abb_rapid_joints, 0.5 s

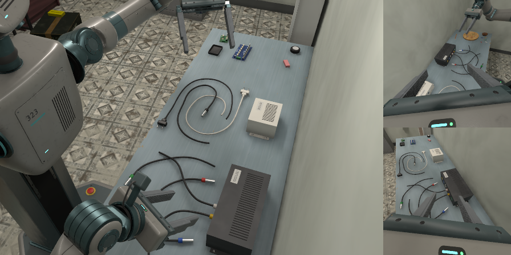R joints 65 48 -41 127 -90 77 11, 543 -115 1010, 29 67 -69, 89 -46 -7, 70. L joints 26 82 14 122 -56 77 -16, 453 350 1130, 41 -68 -60, -85 -52 0, 128. Torso joints 589. Base. Camera 701 -464 1684, -24 64 -73, 94 35 0
T_ROB_R: MoveAbsJ [65.1,48.4,-40.7,127.2,-90.2,77.1,11.2], vmax, fine, tool0;
T_ROB_R: g_MoveTo 70.3;
T_ROB_L: MoveAbsJ [26.0,82.4,14.2,122.1,-56.3,76.6,-15.8], vmax, fine, tool0;
T_ROB_L: g_MoveTo 128.0;
Set_torso [589.5];
Set_base [0.0,0.0,0.0];

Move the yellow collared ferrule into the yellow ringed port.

T_ROB_R: MoveAbsJ [65.8,39.6,-50.0,136.2,-117.0,86.8,45.0], vmax, fine, tool0;
T_ROB_R: g_MoveTo 51.4;
Set_base [0.1,0.0,0.0];
